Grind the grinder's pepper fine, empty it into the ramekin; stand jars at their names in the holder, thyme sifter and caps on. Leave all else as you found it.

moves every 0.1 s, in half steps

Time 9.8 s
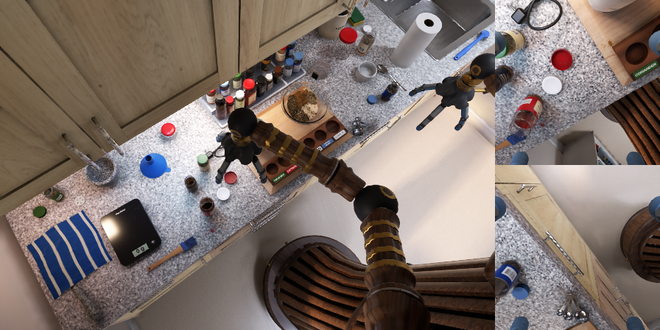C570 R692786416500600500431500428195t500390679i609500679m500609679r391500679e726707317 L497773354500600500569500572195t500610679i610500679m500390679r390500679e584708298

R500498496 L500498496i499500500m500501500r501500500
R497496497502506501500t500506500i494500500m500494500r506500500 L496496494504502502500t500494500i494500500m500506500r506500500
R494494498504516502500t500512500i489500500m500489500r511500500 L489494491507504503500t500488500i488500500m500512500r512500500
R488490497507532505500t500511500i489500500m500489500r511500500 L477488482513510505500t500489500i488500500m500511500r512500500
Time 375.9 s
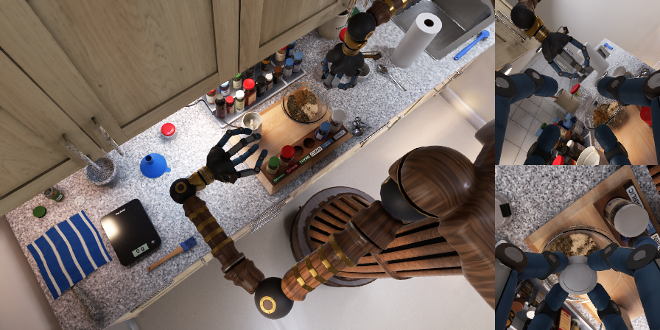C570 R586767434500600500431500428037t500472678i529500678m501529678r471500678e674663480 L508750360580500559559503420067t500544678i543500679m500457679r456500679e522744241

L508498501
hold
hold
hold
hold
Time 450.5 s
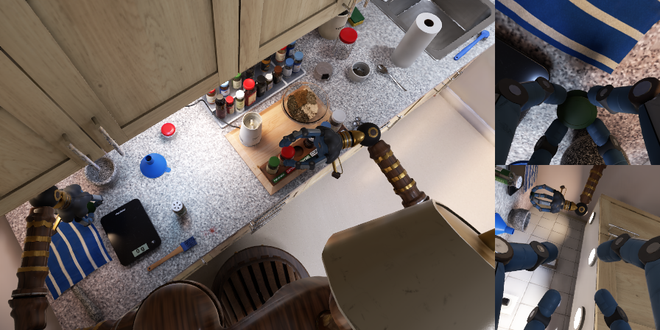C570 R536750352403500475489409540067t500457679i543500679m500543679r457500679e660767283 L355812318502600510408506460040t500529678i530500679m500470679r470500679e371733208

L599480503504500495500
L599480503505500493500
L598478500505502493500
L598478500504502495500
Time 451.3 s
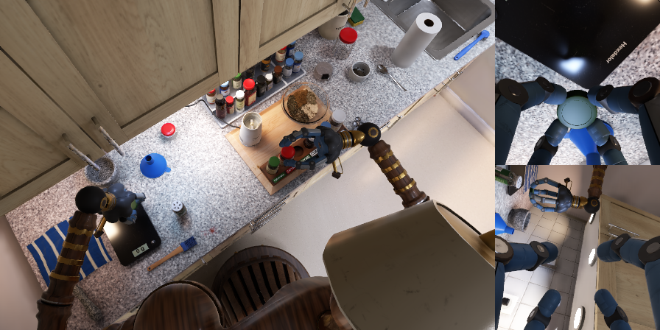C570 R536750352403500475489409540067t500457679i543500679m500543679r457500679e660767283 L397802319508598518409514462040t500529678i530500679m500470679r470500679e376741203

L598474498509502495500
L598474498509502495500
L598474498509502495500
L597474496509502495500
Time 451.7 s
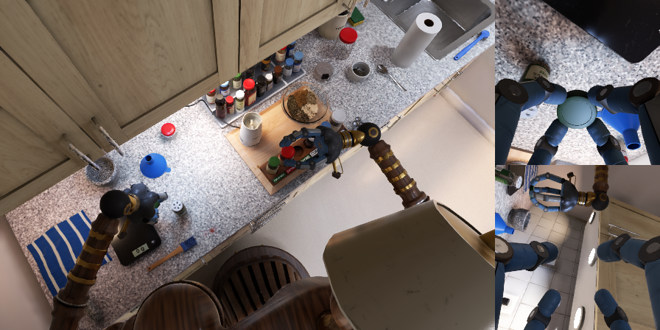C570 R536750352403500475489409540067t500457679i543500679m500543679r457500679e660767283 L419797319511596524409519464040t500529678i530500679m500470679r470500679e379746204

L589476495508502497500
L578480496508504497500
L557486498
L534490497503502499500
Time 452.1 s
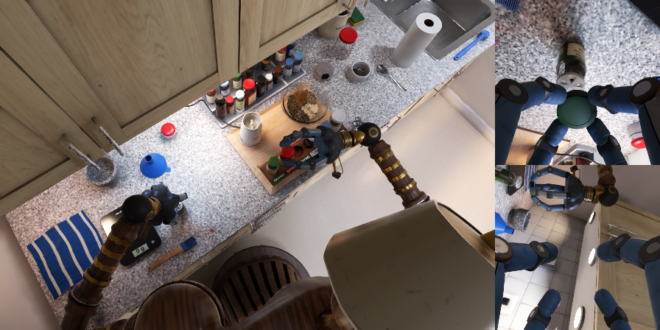C570 R536750352403500475489409540067t500457679i543500679m500543679r457500679e660767283 L435793319513595529408522467040t500529678i530500679m500470679r470500679e381751208

L516496498503500499500
L505498498501500498500t500486494i480499490m501522489r520501490
hold
hold
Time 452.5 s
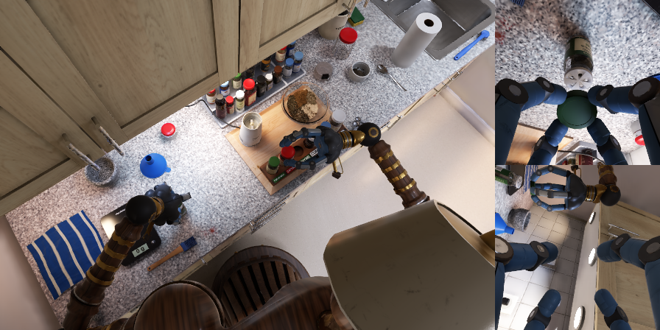C570 R536750352403500475489409540067t500457679i543500679m500543679r457500679e660767283 L437792319513595530408523467040t500529679i530500679m500470679r470500679e382751208

hold
hold
L499502497
hold
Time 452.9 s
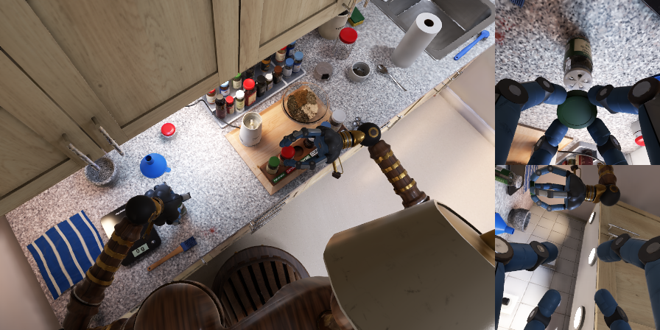C570 R536750352403500475489409540067t500457679i543500679m500543679r457500679e660767283 L437792319513595530408523467040t500530679i530500679m500470679r470500679e382751208

L499500497
hold
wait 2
L498508495
L498518490
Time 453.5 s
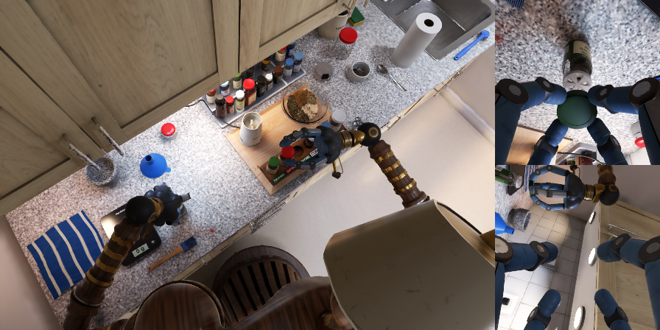C570 R536750352403500475489409540067t500457679i543500679m500543679r457500679e660767283 L437794318513595529408523467040t500530679i530500679m500470679r470500679e382751207

L496528485e497486477
L494532482e483468478
L497530488e479466489
L500522496e484476502
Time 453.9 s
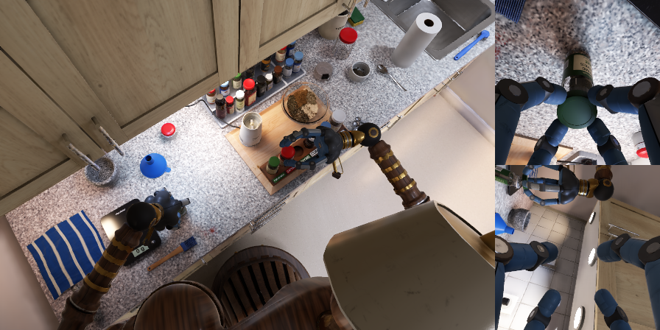C570 R536750352403500475489409540067t500457679i543500679m500543679r457500679e660767283 L436800316513595530408523467040t500530679i530500679m500470679r470500679e380746203

L503514503497500501500e480480522
L504508510495500502500e476482540
L506504511491500505500e480488552
L507500509489500506500
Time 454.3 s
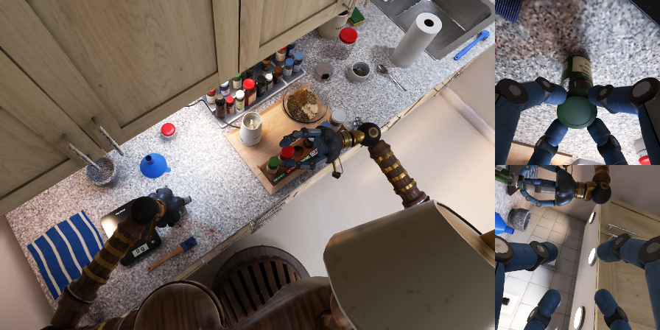C570 R536750352403500475489409540067t500457679i543500679m500543679r457500679e660767283 L436802318511596525408519466040t500530679i530500679m500470679r470500679e375743210

L507498509486500507500
L506500507482500507500
L505500504482500507500
L503502503482500507500
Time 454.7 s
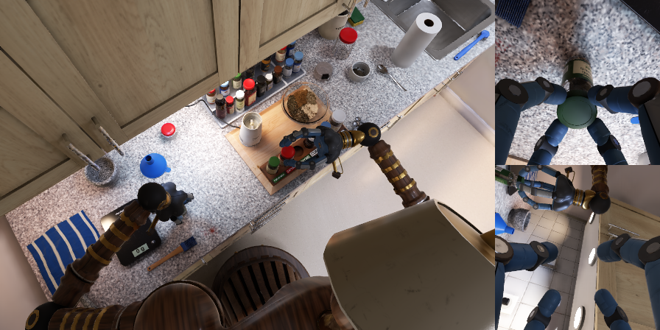C570 R536750352403500475489409540067t500457679i543500679m500543679r457500679e660767283 L437803319506599512407510464040t500530679i530500679m500470679r470501679e373742225

L501502503483500508500
L502502501484500506500
L503502499487500505500
L501502498491500505500
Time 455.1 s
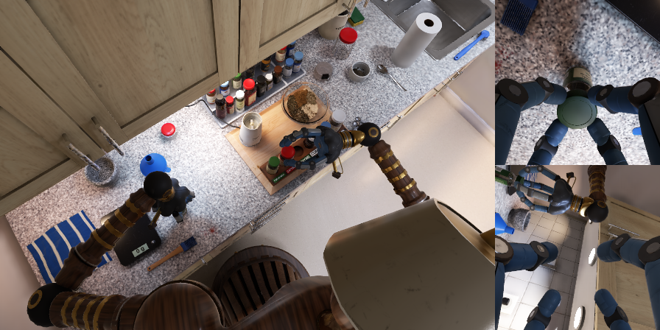C570 R536750352403500475489409540067t500457679i543500679m500543679r457500679e660767283 L437804320501600501407502463040t500530679i530500679m500470679r470501679e372741236

L500502496
L499500493497500501500
Lt500486493i480500491m502521490r520500490
hold
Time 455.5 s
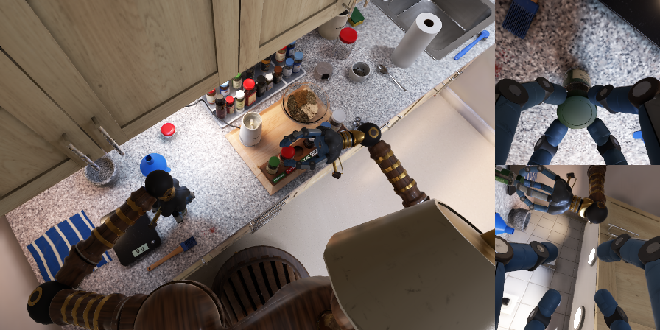C570 R536750352403500475489409540067t500457679i543500679m500543679r457500679e660767283 L437804319501600500407500463040t500530679i530500679m500470679r471500678e372740238

hold
hold
hold
L501500498
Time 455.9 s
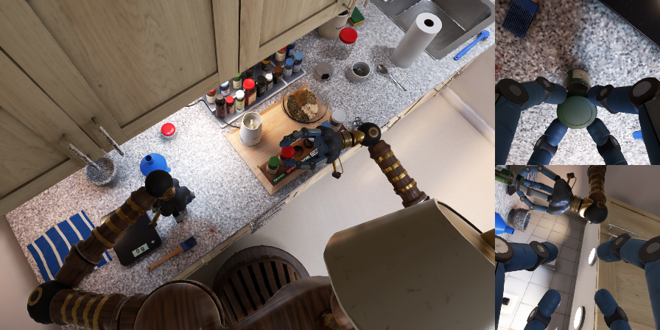C570 R536750352403500475489409540067t500457679i543500679m500543679r457500679e660767283 L437804319501600500407500463040t500529679i531500679m500470679r471500678e372740238

hold
L501502498t500480489i471500484m501529483r528501484
Lt500470482i459500473m501542472r541500473
L499504497500508500500i457499472m501543471r542501472
L499506497500522500500t500470482i458499472m500543471
L501508498502538501500
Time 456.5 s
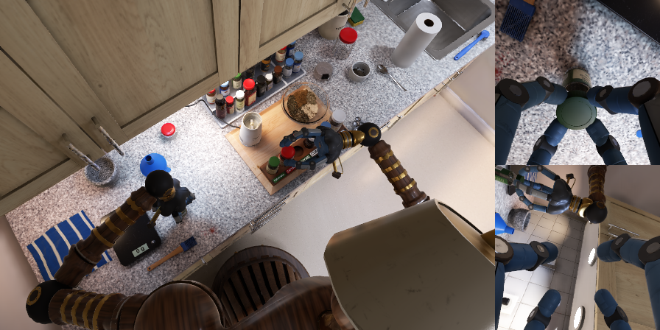C570 R536750352403500475489409540067t500457679i543500679m500543679r457500679e660767283 L437804319500600499404500470039t500528678i530501678m501470678r472499678e371739238

L501508498502562501500
L500510500500582500500
L500510500500596500500
L500510500501604498500
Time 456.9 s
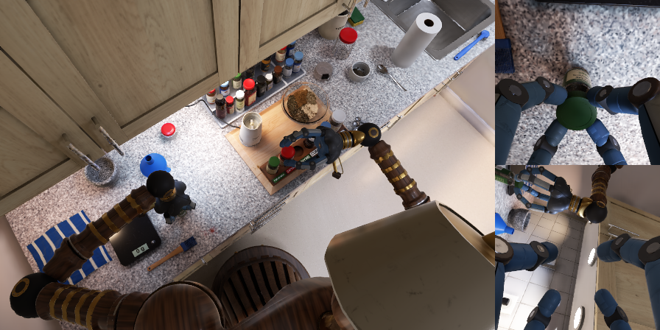C570 R536750352403500475489409540067t500457679i543500679m500543679r457500679e660767283 L437804319499600500401500517039t500528678i530500678m500470678r472500678e366727244

L501510498499606497500
L501510498499606497500
L501510498501606498500
L501508498501602498500
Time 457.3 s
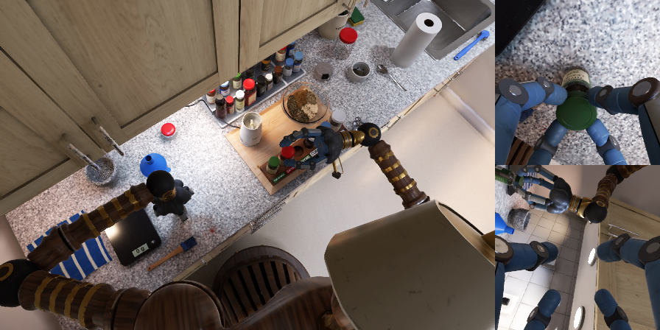C570 R536750352403500475489409540067t500457679i543500679m500543679r457500679e660767283 L437805319500600500451500587039t500528678i530500678m500470678r471499678e362712251

L500506496500594500500e496450531
L499500497500580500500
L502492496499558497500
L502482496499536497500
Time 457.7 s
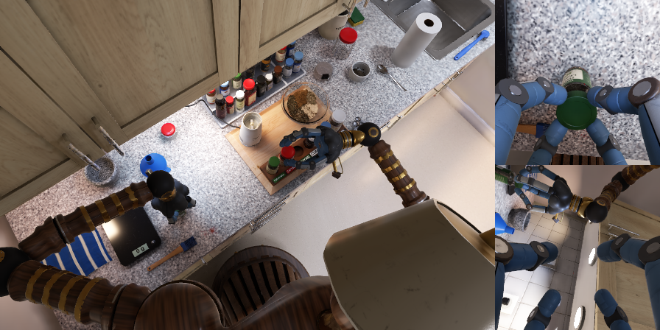C570 R536750352403500475489409540067t500457679i543500679m500543679r457500679e660767283 L437804319500600500508500600039t500528678i530500678m500470678r471500678e361701256

L502474496500516500500
L502474496
L501482498
L500490500
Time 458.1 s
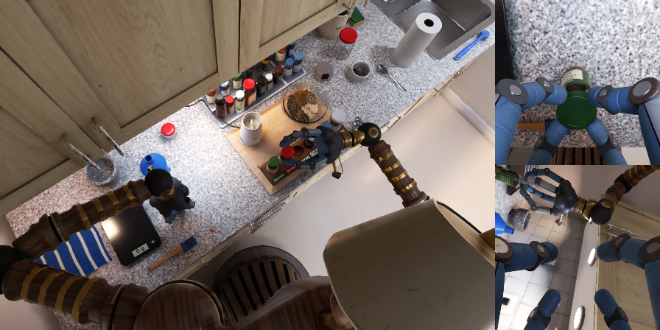C570 R536750352403500475489409540067t500457679i543500679m500543679r457500679e660767283 L437800319500600500515500599039t500528678i530500678m500470678r471500678e360697256

hold
L501498498i458498472r542503471
hold
hold
hold
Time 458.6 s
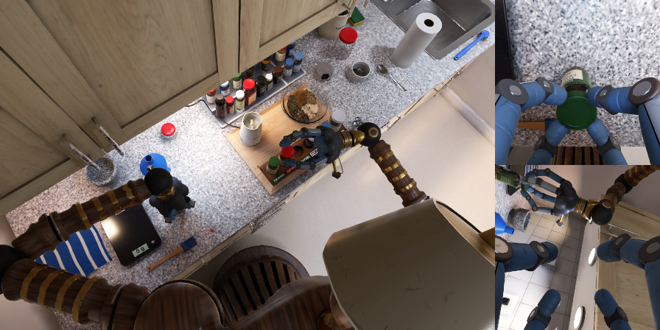C570 R536750352403500475489409540067t500457679i543500679m500543679r457500679e660767283 L437799319500600500515500599039t500528678i530500678m500470678r471500678e360697256

L504498500500494496500
R499500497 L508494501499484491500
R495500496 L513492501496468485500
R493498495 L517490501494456478500
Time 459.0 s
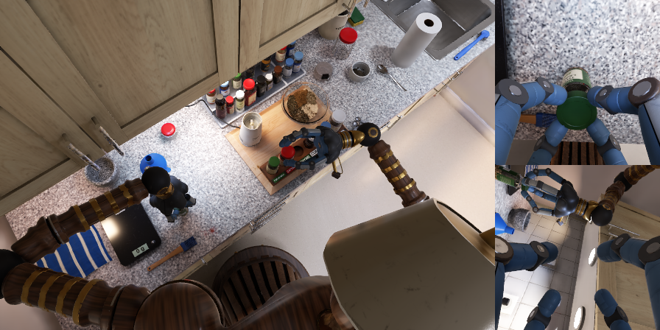C570 R535750352403500475489409540067t500457679i543500679m500543679r457500679e660768283 L439798319507600498502502600039t500528678i530500678m500470678r471500678e360699253

R493498495 L523486503492446473500
R492498494 L527482503489440469500
R492500494 L528482505485438468500
R492500494 L528482505481440468500
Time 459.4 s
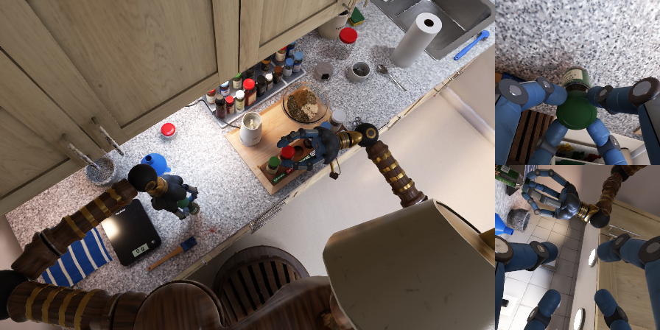C570 R533750351403500475489409540067t500457679i543500679m500543679r457500679e659768284 L445795320529596498461514591039t500528678i530500678m500470678r471500678e360709242

R493498497 L527480507478442469500
R493498497 L527478507477442468500
R493498497e501498509 L527474507473442467500e511538470
R492498494e501498509 L530472506468444467500
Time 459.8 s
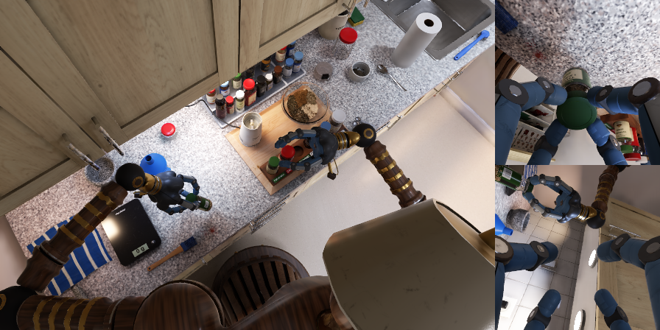C570 R531750351403500475489409540067t500457679i543500679m500543679r457500679e659768284 L452790322552585499433541561039t500528678i530500678m500470678r471500678e362719234

R493500495 L531470509464446467500
R493500495 L532470511462448466500
L530468511460450466500
R497498497 L532466511458452465500e513530486
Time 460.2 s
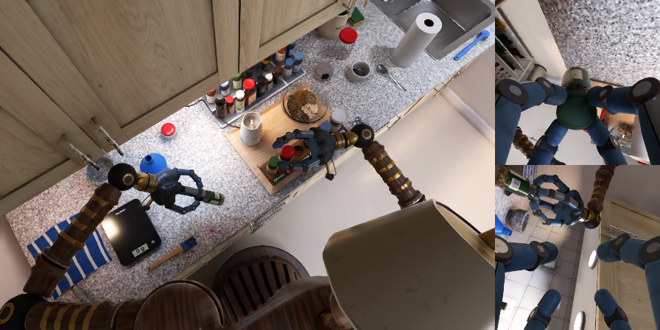C570 R530750350403500475489409540067t500457679i543500679m500543679r457500679e658768285 L458783325569572501429567522039t500528678i530500678m500470678r471500678e365726229

L534464512456454466500e510524491
R502500496 L534464512454458465500e511526494
L537460516452460464500e512528497
L539458516450462464500e512526498
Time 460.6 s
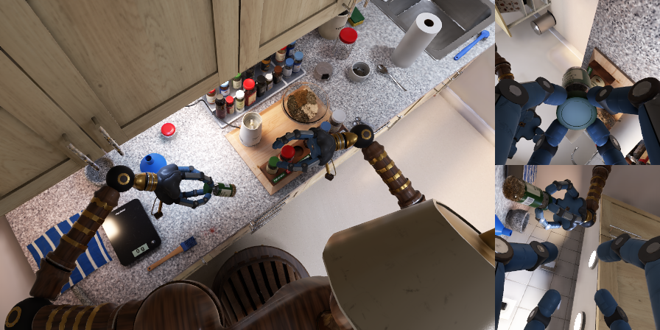C570 R530750350403500475489409540067t500457679i543500679m500543679r457500679e658768285 L467774329586551507453583468039t500528678i530500678m500470678r471500678e367731228

L539456516448464463500e511524500
L540456517447466462500e511524500
R501498498 L540454517445470461500e512524503
L539456516445474461500e512524503
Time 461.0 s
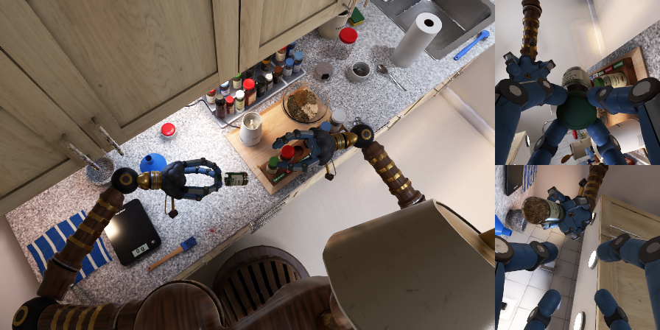C570 R530750350403500475489409540067t500457679i543500679m500543679r457500679e658768285 L475765333594532513484572432039t500528678i530500678m500470678r471500678e369735228

L539458516446476459500e514526504
L540458517446478459500
L538462514450482464500
L533468510458486467500e521538496
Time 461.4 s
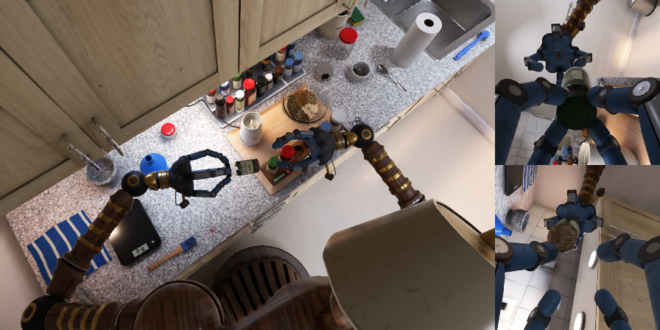C570 R530750350403500475489409540067t500457679i543500679m500543679r457500679e658768285 L484754337597509521517533407039t500528678i530500678m500470678r471500678e371740229

L523476508470490474500e528546490
L514484504481494483500e523536492
Le510518496
L503498497
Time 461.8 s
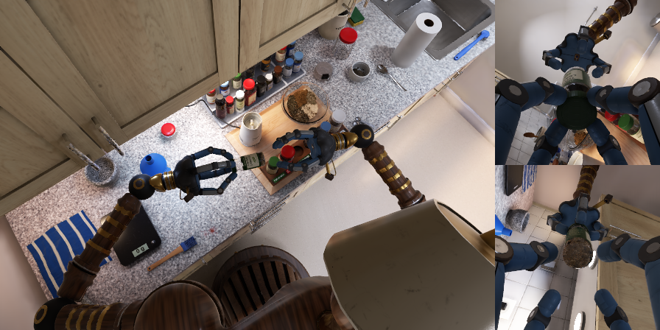C570 R530750350403500475489409540067t500457679i543500679m500543679r457500679e658768285 L488750339597500525525514404039t500528678i530500678m500470678r471500678e375746227

hold
L501500498500500500500
hold
hold
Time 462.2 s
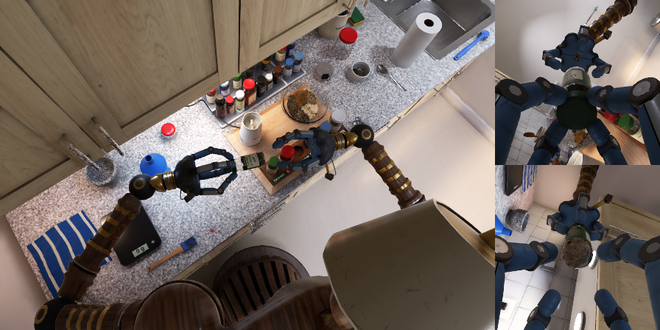C570 R530750350403500475489409540067t500457679i543500679m500543679r457500679e658768285 L488750339597500525525514404039t500528678i530500678m500470678r471500678e375746227

R497500497
R490500493
R478498491
R466498488
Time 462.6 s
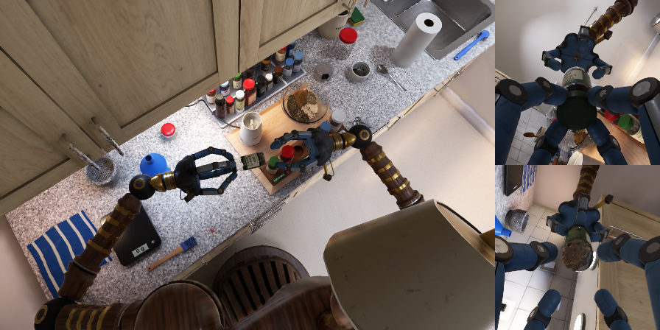C570 R527750350403500475489409540067t500457679i543500679m500543679r457500679e657769286 L488750339597500525525514404039t500528678i530500678m500470678r471500678e375746227

R454498485
R446498484e482506521
R449498483e484504522
R456500486e486506518
